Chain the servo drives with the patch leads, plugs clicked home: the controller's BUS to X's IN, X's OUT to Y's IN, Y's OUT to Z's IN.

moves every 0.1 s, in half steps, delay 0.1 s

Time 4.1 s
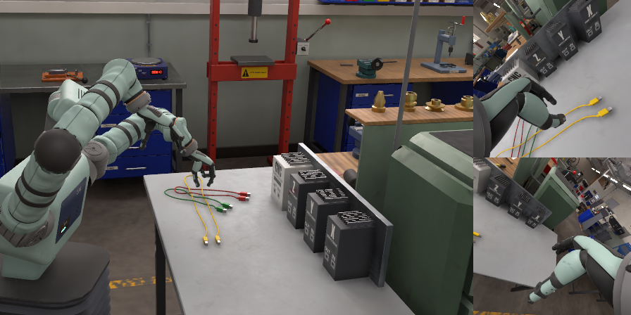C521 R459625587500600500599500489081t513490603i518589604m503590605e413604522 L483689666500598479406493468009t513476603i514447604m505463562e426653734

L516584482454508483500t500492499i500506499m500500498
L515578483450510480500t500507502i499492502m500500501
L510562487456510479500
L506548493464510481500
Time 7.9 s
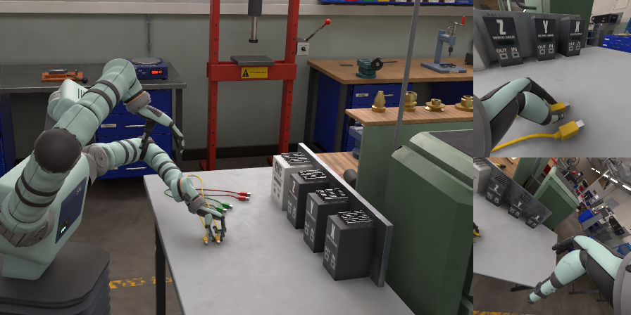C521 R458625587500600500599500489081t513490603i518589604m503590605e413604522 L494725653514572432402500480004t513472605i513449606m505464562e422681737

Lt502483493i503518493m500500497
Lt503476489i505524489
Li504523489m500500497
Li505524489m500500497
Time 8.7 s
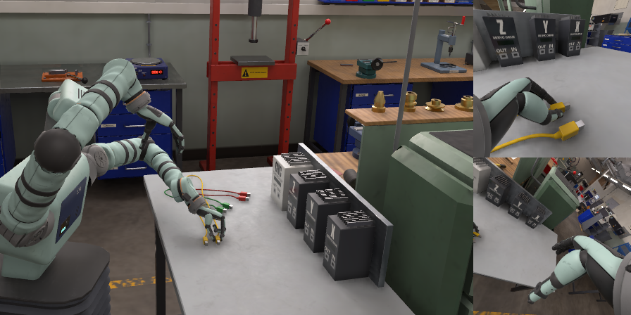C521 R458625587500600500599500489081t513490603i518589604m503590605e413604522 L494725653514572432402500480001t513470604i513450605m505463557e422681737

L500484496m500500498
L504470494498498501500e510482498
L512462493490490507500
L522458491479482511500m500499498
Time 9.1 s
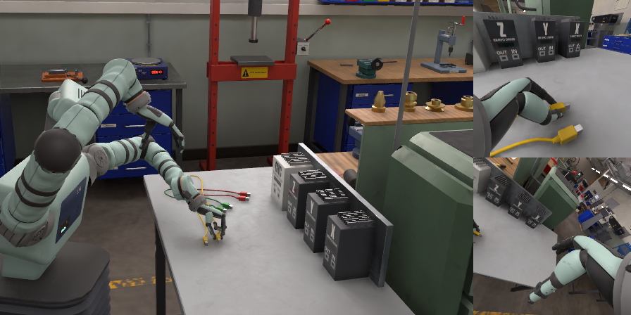C521 R458625587500600500599500489081t513490603i518589604m503590605e413604522 L496721652514571431402499478001t513470604i513450605m506463555e424678737

L536454487470474517500
L547454489464468522500
L558456493460464523500
L564458501460464523500
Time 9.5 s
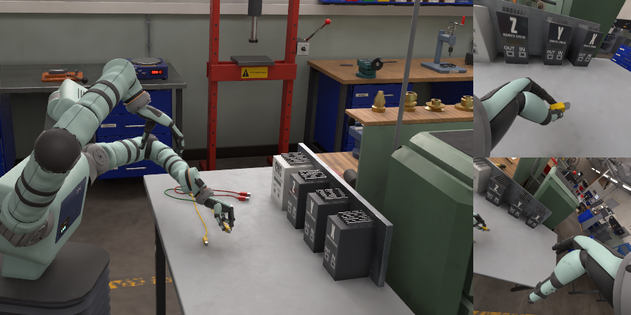C521 R458625587500600500599500489081t513490603i518589604m503590605e413604522 L507711650522553418413473459002t513470604i513450605m506462553e429680733

L565464514458464524500
L562470528458462524500
L559478547458462524500
L554484562458462524500
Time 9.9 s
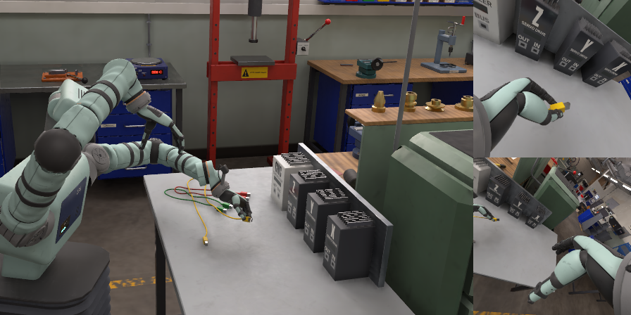C521 R458625587500600500599500489081t513490603i518589604m503590605e413604522 L520704654536534413432446451002t513470604i513450605m506462553e433681730

L545490576460462523500
L537496588462464523500
L527502595464466522500
L519506596464468522500
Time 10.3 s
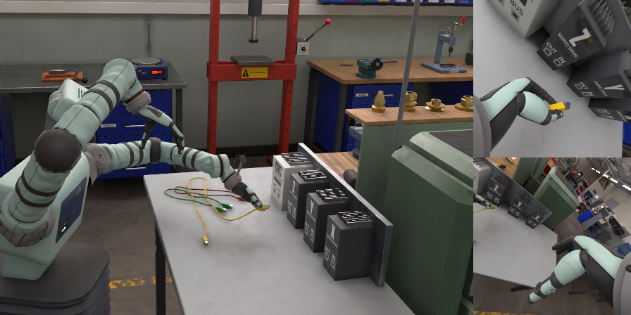C521 R458625587500600500599500489081t513490603i518589604m503590605e413604522 L531703672555516418458420457002t513470604i513450605m506462553e431680732

L514508599466470521500
L509514598467470520500
L505518598469470520500
L500520593469470520500
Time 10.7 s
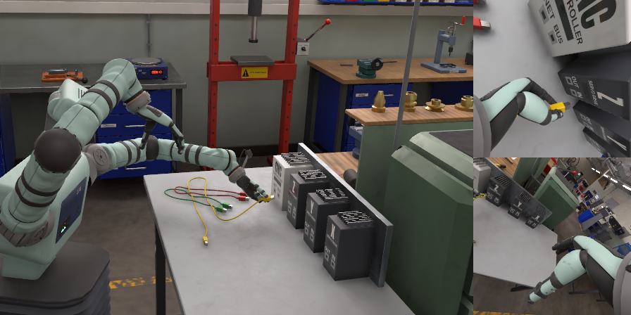C521 R458625587500600500599500489081t513490603i518589604m503590605e413604522 L535706695571506430481406473002t513470604i513450605m506462553e426680735

L499520581470472517500
L499520565472476516500
L499518548478480514500
L498516536484484509500
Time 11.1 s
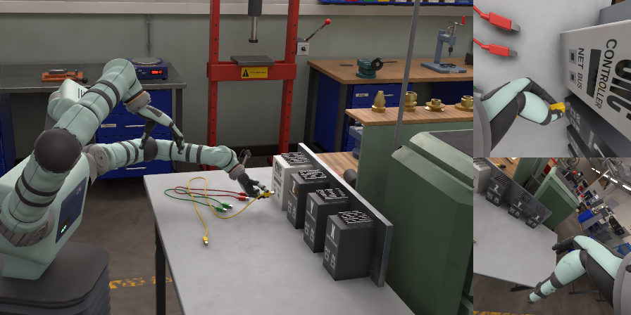C521 R458625587500600500599500489081t513490603i518589604m503590605e413604522 L536712714584502446499400495002t513470604i513450605m506462553e425682735

L501516528
L503518523
L501514513501500502500
L500506504
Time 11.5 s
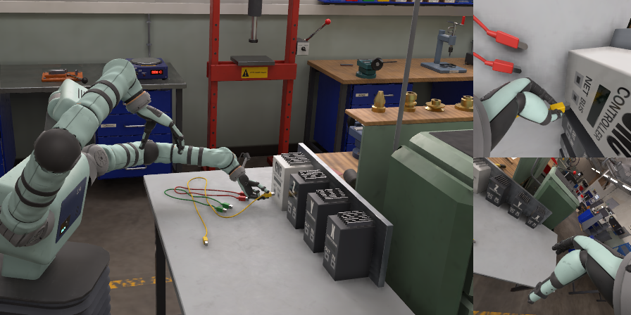C521 R458625587500600500599500489081t513490603i518589604m503590605e413604522 L537716719586502449501400499002t513470604i513450605m506462553e426685734

L499500498
hold
Lt504477490
hold
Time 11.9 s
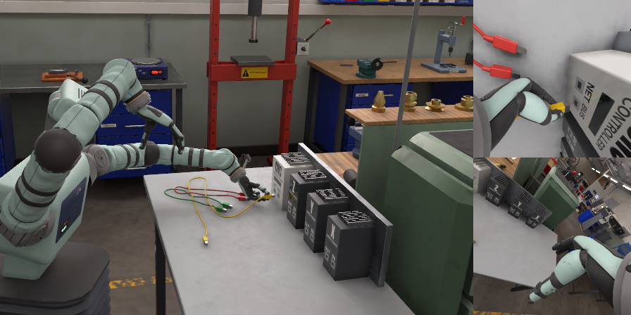C521 R458625587500600500599500489081t513490603i518589604m503590605e413604522 L537717719586502449502400498002t513470604i513450605m506462553e426685734

L497496499
hold
hold
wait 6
L508494503498502501500
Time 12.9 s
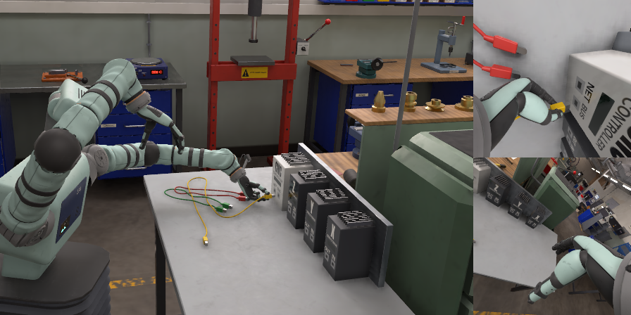C521 R458625587500600500599500489081t513490603i518589604m503590605e413604522 L537717720586502449502400498002t513470604i513450605m506462553e426685734

L517494504498504501500
L516496502
L509498501
L507496501500500500500
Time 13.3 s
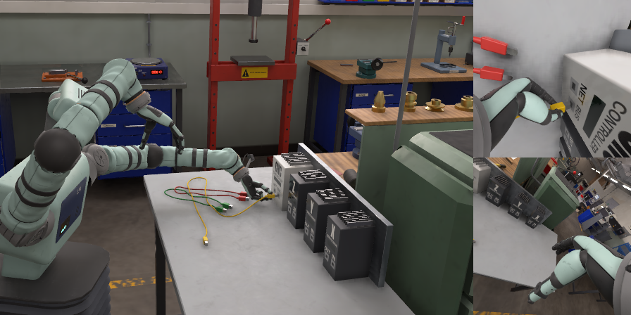C521 R459625587500600500599500489081t513490603i518589604m503590605e413604522 L541717720585502447502400499002t513470604i513450605m506462553e430687731

L504494500
L502494499
hold
hold
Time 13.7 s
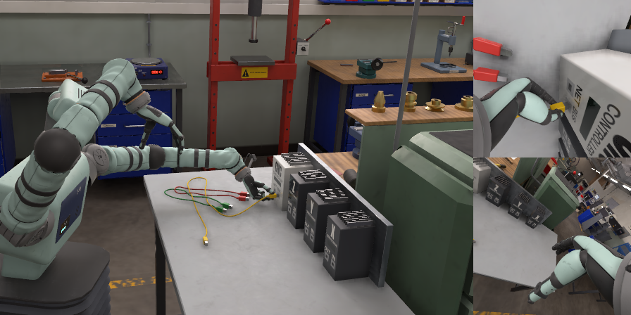C521 R458625587500600500599500489081t513490603i518589604m503590605e413604522 L542717721585503447503400499002t513470604i513450605m506462553e432687730

L502494499
L504494500
L509494501
L512496502
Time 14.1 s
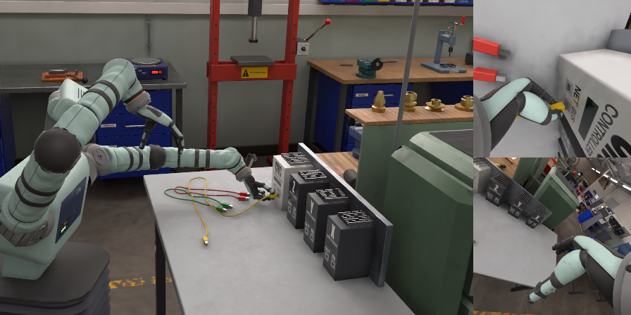C521 R458625587500600500599500489081t513490603i518589604m503590605e413604522 L543717721585503447503400499002t513470604i513450605m506462553e433687729

L512496502
L513494501
L516494502
L513496501
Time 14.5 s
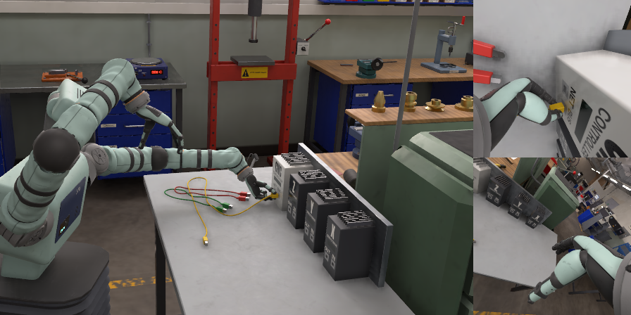C521 R458625587500600500599500489081t513490603i518589604m503590605e413604522 L545717722584503446503400499001t511470604i513450606m506462553e436687727

hold
L509496501t508478491
hold
L508496499
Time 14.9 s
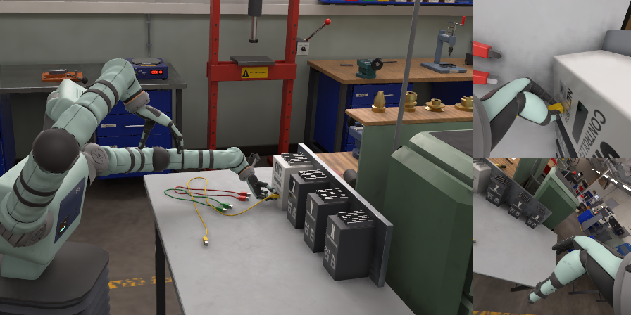C521 R458625587500600500599500489081t513490603i518589604m503590605e413604522 L545717722584503446503400499001t510470604i513450606m506462553e437687726

hold
L504494498
L498494496t506483494i503519492
L498494496t502494498i501507498
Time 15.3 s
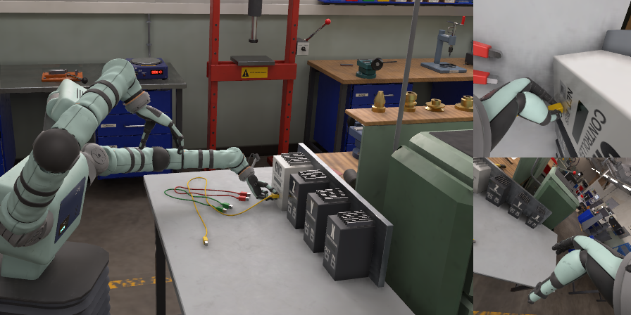C521 R458625587500600500599500489081t513490603i518589604m503590605e413604522 L545717722585503447503400499001t511470604i513450606m506462553e436687727

Lt499500500i500499500
Lt499501500i500499500
Lt500502500i500499500
Lt500502500i500499500
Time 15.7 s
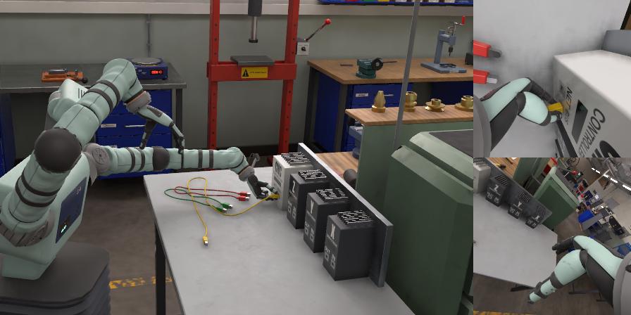C521 R459625587500600500599500489081t513490603i518589604m503590605e413604522 L545717722585502447503400499005t510472604i513447606m506462553e436687727

Lt501505500i500496500m500500501
Li500496499m500500503
Lt502504500i500498499m500501504
Lt502502500m500501506
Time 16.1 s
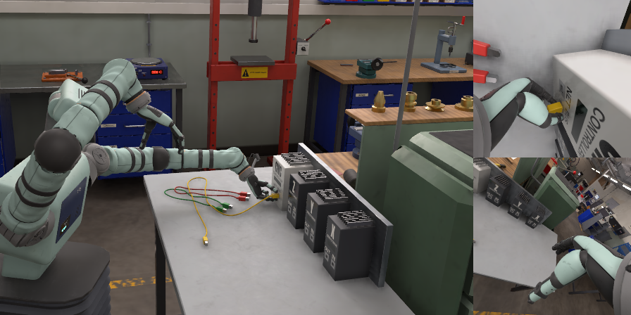C521 R458625587500600500599500489081t513490603i518589604m503590605e413604522 L545717722585502447502400499011t511476604i513443605m506463555e436687727

Li500501500m500500504
Lm500499503
Lm500500502
Lm500500502
hold
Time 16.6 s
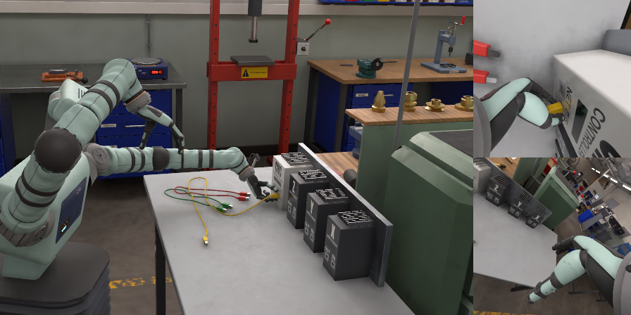C521 R458625587500600500599500489081t513490603i518589604m503590605e413604522 L545717722585502447502400499011t512477604i513444605m506463561e436687727

L494496501t500502500i500498500m500500502
L482494508
L466490517
L450478526
L438464528
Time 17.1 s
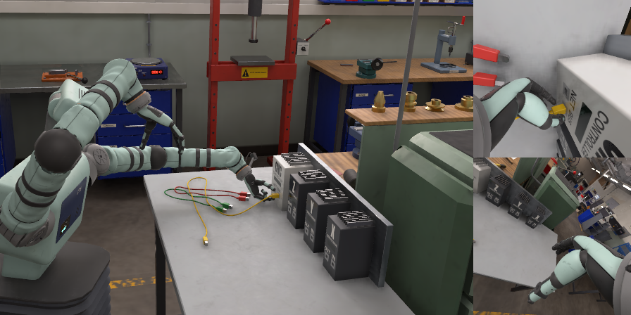C521 R459625587500600500599500489081t513490603i518589604m503590605e413604522 L540716725585503447503400499013t512479604i513442605m506463562e429685733

L441442521
L448426511e454444530
L462428503
L475440498
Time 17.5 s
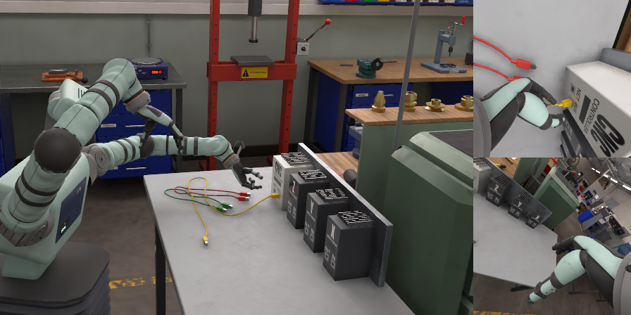C521 R458625587500600500599500489081t513490603i518589604m503590605e413604522 L529704729585503448502400499014t512479604i513442605m506463562e417674740

L488464497
L495486498
hold
hold
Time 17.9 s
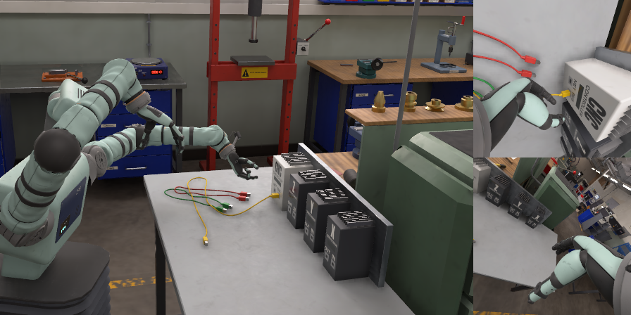C521 R459625587500600500599500489081t513490603i518589604m503590605e413604522 L527698729585503447503400499014t512479604i513442605m506463562e416671740

hold
B502496500
B504489500
B507481500
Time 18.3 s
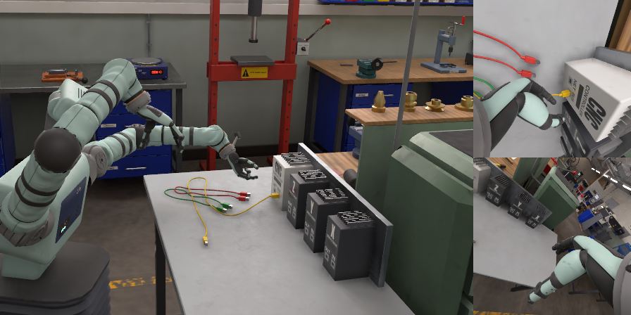C521 R458624587500600500599500489081t513490603i518589604m503590605e413604519 L527698728585502447502400500014t512479604i513442605m506463562e417671738

B510474500
B513467500
B516460500
L497496497 B518455500
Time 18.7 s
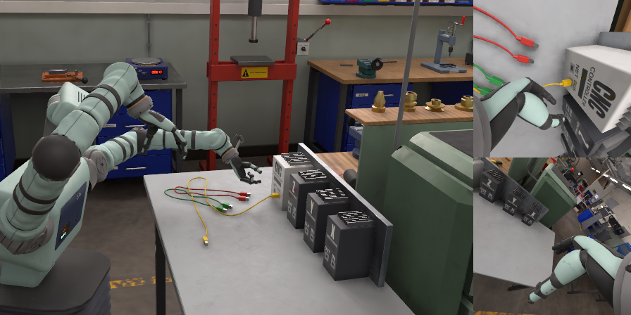C521 R462625573500600500599500489081t513490603i518589604m503590605e417604504 L530698714585502447502400499014t512479604i513442605m506463562e421671723

B520450500
B522445500
B523441499
B524438499
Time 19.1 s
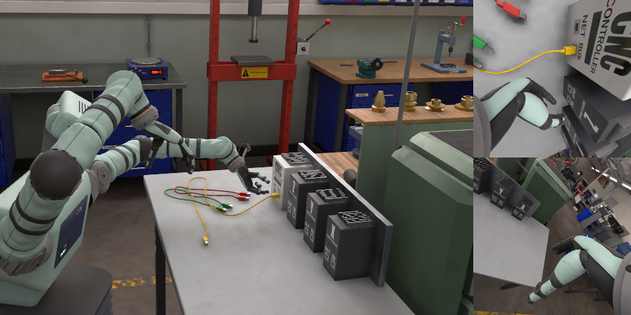C521 R470625545500600500599500489081t513490603i518589604m503590605e424604479 L538698687585502447502400499014t512479604i513442605m506463562e428671698

B525437500
B525436500
B525436500
B524437500
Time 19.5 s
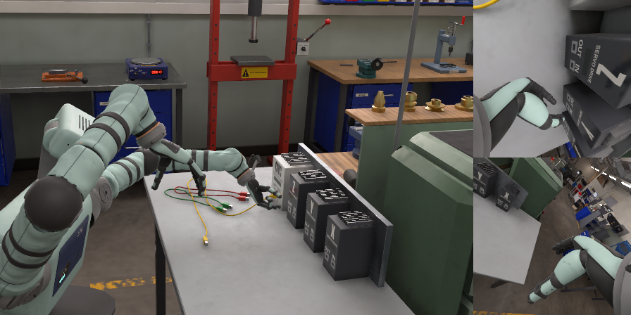C521 R477625519500600500599500489081t513490603i518589604m503590605e432604450 L545698660585502447503400499014t512479604i513442605m506463562e435671669

B524440500
B523443500
B521446500
B519450500
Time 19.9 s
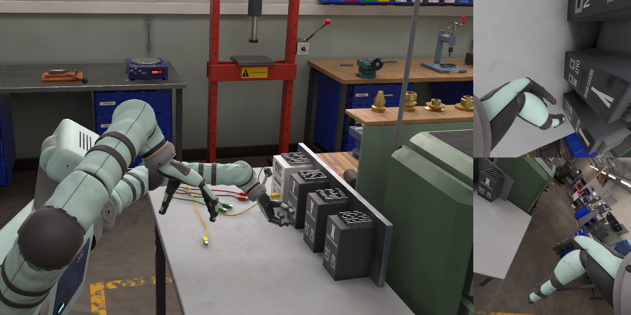C521 R484625491500600500599500489081t513490603i518589604m503590605e439604423 L552698633585503447503400499014t512479604i513442605m506463562e443671642

B517456500
B515462499
B513468499
B510476500
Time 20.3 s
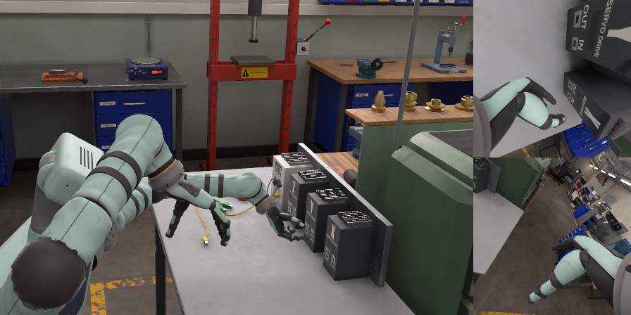C521 R489625471500600500599500489081t513490603i518589604m503590605e444604405 L558698613585503447502400499014t512479604i513442605m506463562e448671624

B506484500
B503491500
hold
hold
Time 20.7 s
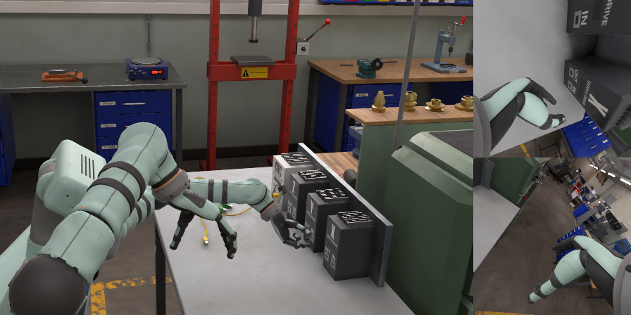C521 R491625465500600500599500489081t513490603i518589604m503590605e445604400 L560698606585503447502400499014t512479604i513442605m506463562e449671619

hold
hold
hold
hold
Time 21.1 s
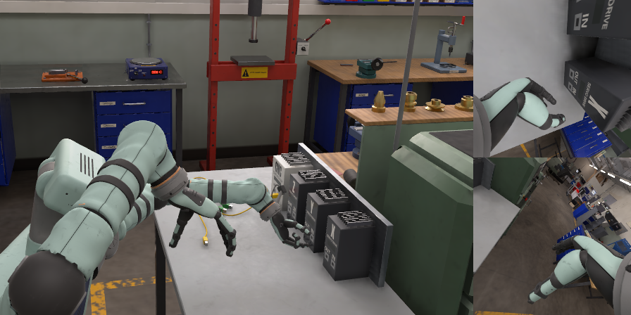C521 R491625466500600500599500489081t513490603i518589604m503590605e445604400 L559698607585502447503400499014t512479604i513442605m506463562e449671619

hold
hold
hold
hold
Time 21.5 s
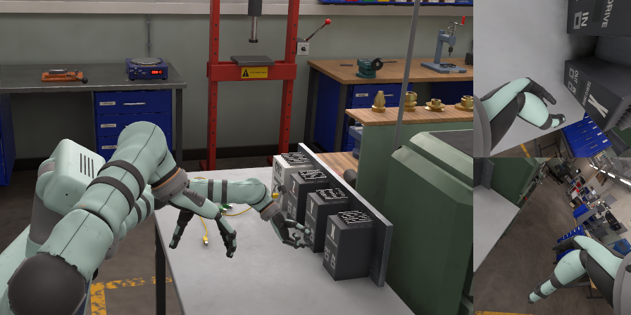C521 R491625466500600500599500489081t513490603i518589604m503590605e445604400 L559698607585502447502400499014t512479604i513442605m506463562e449671619

L485494506507506495500
L470492517515514489500
L453492528524522485500
L441492536533528480500e458510513
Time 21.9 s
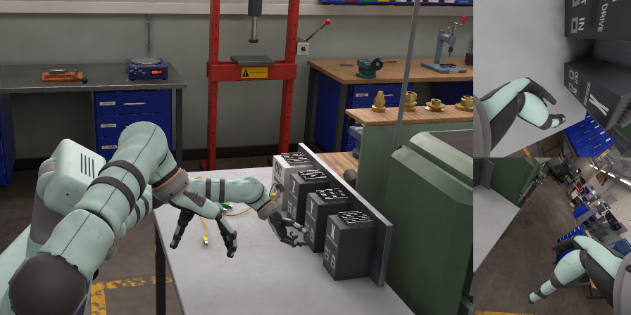C521 R491625465500600500599500489081t513490603i518589604m503590605e445604400 L555697610581503441497400491014t512479604i513442605m506463562e444670621

L433494541536532476500e453532513
L427498548539536475500e450542510
L422500552540536472500e454542509
L422502551538536473500
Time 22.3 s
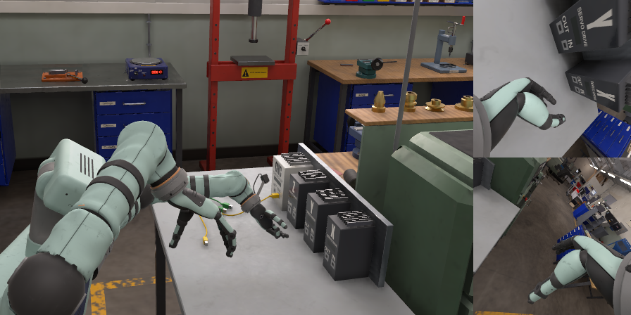C521 R491625466500600500599500489081t513490603i518589604m503590605e445604400 L540698620564509424474409467014t512479604i513442605m506463562e432677623

L419502550539538475500
L419504550539538475500
L419504550539538475500
L417506550539538475500
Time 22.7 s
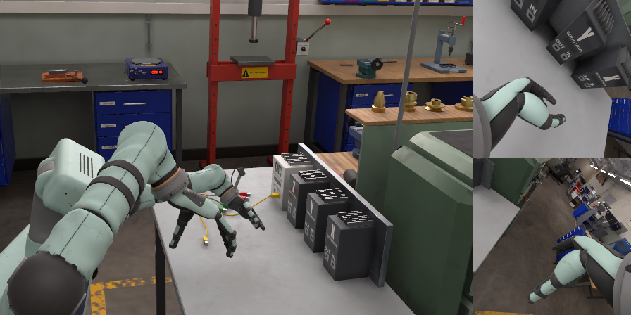C521 R491625466500600500599500489081t513490603i518589604m503590605e445604400 L522699631545523413446429454014t512479604i513442605m506463562e423684624

L417510550538536473500
L419512550538536473500
L420512547539538475500
L421516544541538474500
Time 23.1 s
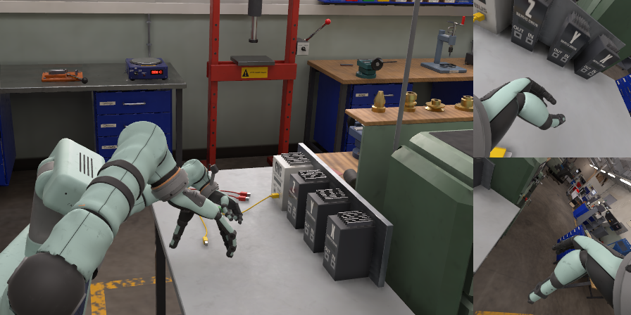C521 R491625466500600500599500489081t513490603i518589604m503590605e445604400 L504702643527542413422457455014t512479604i513442605m506463562e418689623

L427520542539538475500
L433522537538536477500
L445522530534532479500
L456520523529526481500
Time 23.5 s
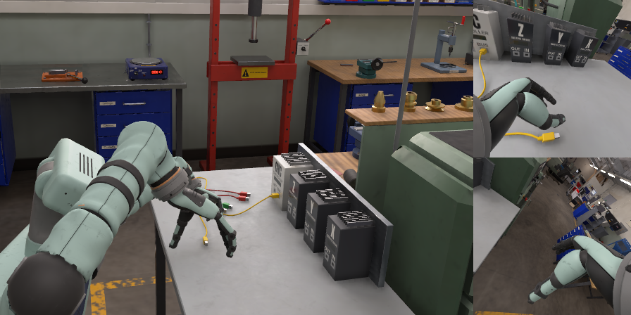C521 R491625466500600500599500489081t513490603i518589604m503590605e445604400 L488708653515563424406486470014t512479604i513442605m506463562e417691622

L468518516522520486500
L474516511518516490500
L476520510511510495500
L478522509
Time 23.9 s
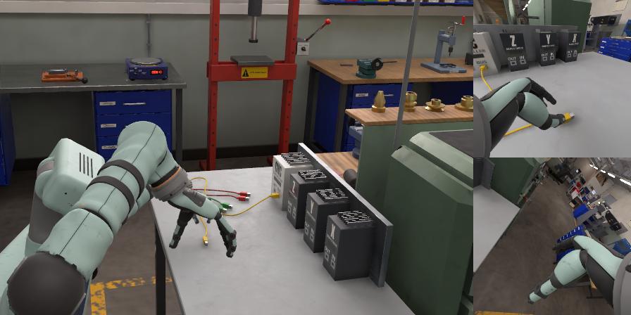C521 R491625465500600500599500489081t513490603i518589604m503590605e445604400 L481714658512573433402500483014t512479604i513442605m506463562e417692622

L485516506
L490508502
hold
hold
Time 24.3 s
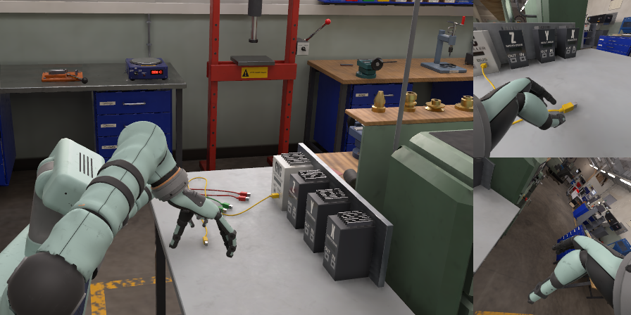C521 R491625466500600500599500489081t513490603i518589604m503590605e445604400 L479717659512573433401500483014t512479604i513442605m506463562e417692622

hold
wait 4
L520508476499496498500
L539520458499492498500
L529528462
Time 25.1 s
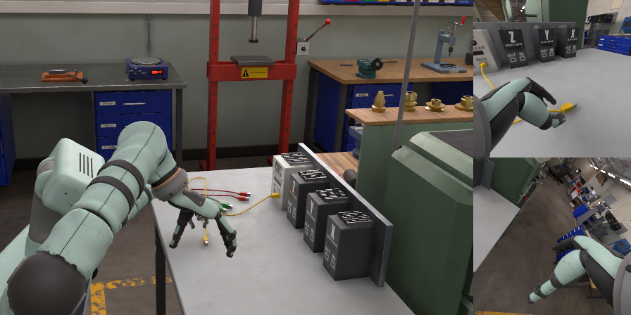C521 R491625466500600500599500489081t513490603i518589604m503590605e445604400 L483720654514573433402500480014t512479604i513442605m506463562e415698620

L511532476
L503524488
L499512494
hold
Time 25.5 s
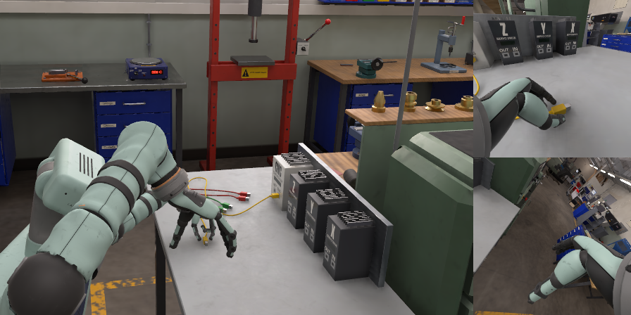C521 R491625466500600500599500489081t513490603i518589604m503590605e445604400 L485725651514573433402500479014t512479604i513442605m506463562e415702618

L498498496
Lt500498500i500502500
Lt500495500i500504500
Li500505500
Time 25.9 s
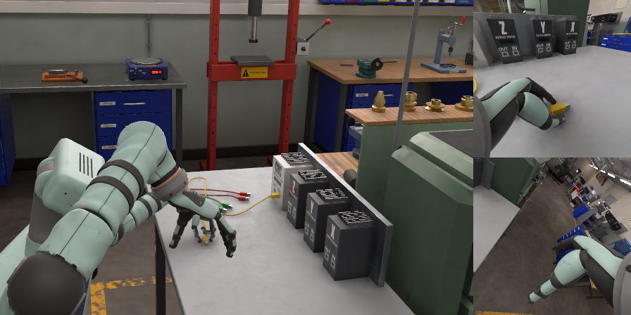C521 R491625465500600500599500489081t513490603i518589604m503590605e445604400 L485726651514573433402500479013t513478604i513443605m506463562e415703618

Lt500496500i500505500
Lt500497500i500505500
Lt500497500i501505500
Lt500496500i501505500
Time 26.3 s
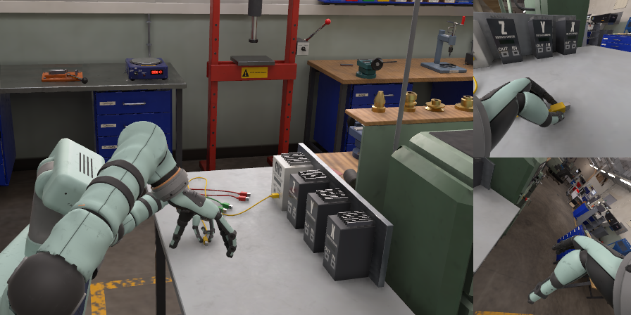C521 R491625466500600500599500489081t513490603i518589604m503590605e445604400 L485726651514573433402500479005t513474604i513449606m506463562e415703618

Lt500496499i501505498
Lt501487496i502513495m500500498
Lt502479491i504521490m500500497
Lt503477490i504521490
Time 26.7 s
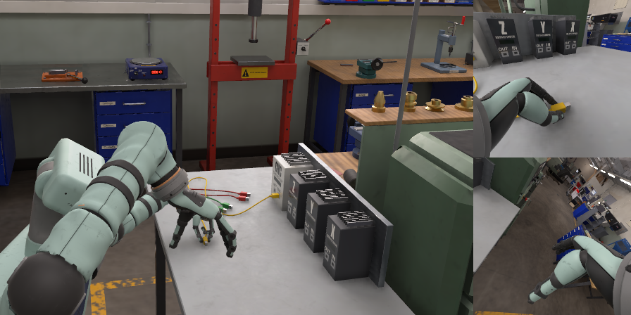C521 R491625466500600500599500489081t513490603i518589604m503590605e445604400 L485726651514573433402500479003t513472604i514451605m506463561e415703618

Lt502477490i504522489m500500497
hold
Lt502478491i504523489m500500497
hold
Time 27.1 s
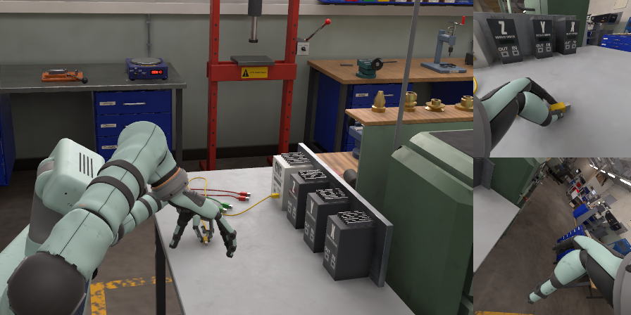C521 R491625466500600500599500489081t513490603i518589604m503590605e445604400 L485726651514573433402500479002t513471604i515451605m506463558e415703618

L497494499
L499482498t503478491i503523489m500500498
L502470495498498501500
L511462491490490507500
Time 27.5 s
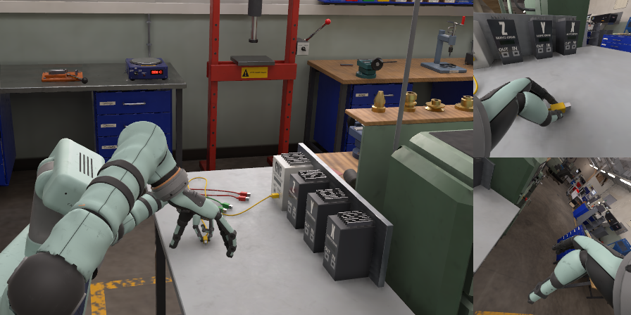C521 R491625466500600500599500489081t513490603i518589604m503590605e445604400 L486723651514573433402500479002t512471604i514451605m506463555e414701618

L521456487479482513500t504478490m500500498
L533452480471474519500
L545452472466468521500e506482508
L559452464462464523500
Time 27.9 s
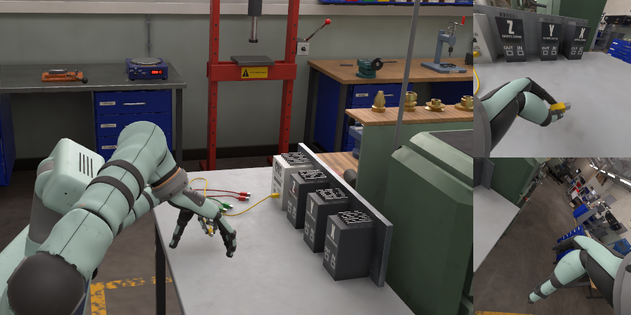C521 R491625466500600500599500489081t513490603i518589604m503590605e445604400 L492714647518562424408484465002t513471604i514451605m506463554e414697620

L570456460459464526500
L576462455461466525500
L581468450462466523500
L582476448464466522500
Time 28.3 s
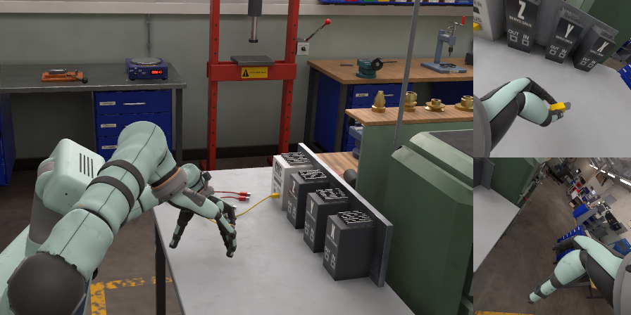C521 R491625466500600500599500489081t513490603i518589604m503590605e445604400 L508705638529542414425454452002t513471604i514451605m506463553e419690622

L584482447464466522500
L584486447464466522500
L584492447466466521500
L584498447466466521500
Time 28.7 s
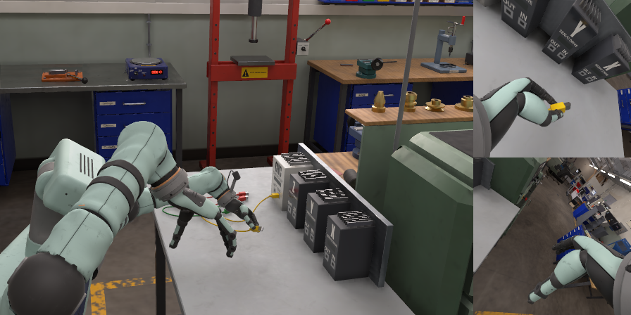C521 R491625466500600500599500489081t513490603i518589604m503590605e445604400 L528702626545524414448429453002t513471604i514451605m506463553e429684623

L583504445464466524500
L583510445463466525500e570498486
L584514447463464525500
L577520452461464525500
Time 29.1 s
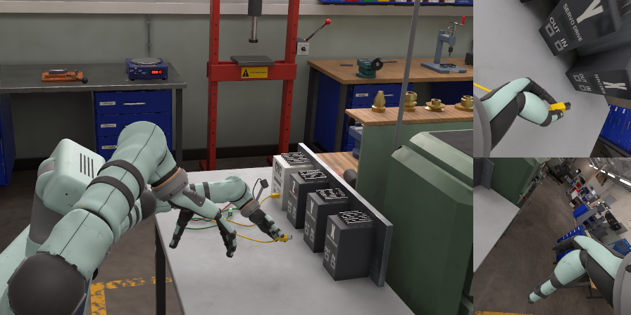C521 R491625466500600500599500489081t513490603i518589604m503590605e445604400 L548704614562511423474409466002t513471604i514451605m506463553e443683620

L568522456463464525500
L555524466467468520500
L541522474473474518500
L529518481478480514500
